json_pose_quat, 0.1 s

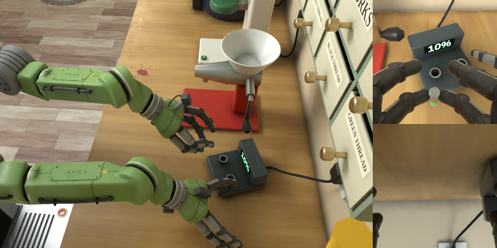R 858 -108 51, 79 4 -62, -5 100 0, 126, tips 18 -74 147, 18 74 147, -18 74 147, -18 -74 147. L 790 53 121, 78 -5 -62, -7 -100 0, 27, tips 18 22 147, 18 -22 146, -18 -12 143, -18 12 143. Camera 784 -408 778, -6 61 -79, 100 8 -1
{"right": {"position": [0.858, -0.108, 0.051], "rotation": [0.438, -0.022, 0.899, 0.013], "gripper": 0.126, "thumb": [0.018, -0.074, 0.147], "index": [0.018, 0.074, 0.147], "middle": [-0.018, 0.074, 0.147], "ring": [-0.018, -0.074, 0.147]}, "left": {"position": [0.790, 0.053, 0.121], "rotation": [0.014, 0.899, -0.033, 0.437], "gripper": 0.027, "thumb": [0.018, 0.022, 0.147], "index": [0.018, -0.022, 0.146], "middle": [-0.018, -0.012, 0.143], "ring": [-0.018, 0.012, 0.143]}}

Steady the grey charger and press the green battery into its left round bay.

{"right": {"position": [0.857, -0.108, 0.044]}, "left": {"position": [0.824, 0.050, 0.123], "rotation": [0.015, 0.898, -0.033, 0.438], "gripper": 0.028, "thumb": [0.018, 0.021, 0.146], "middle": [-0.018, 0.000, 0.138], "ring": [-0.018, 0.001, 0.138]}}
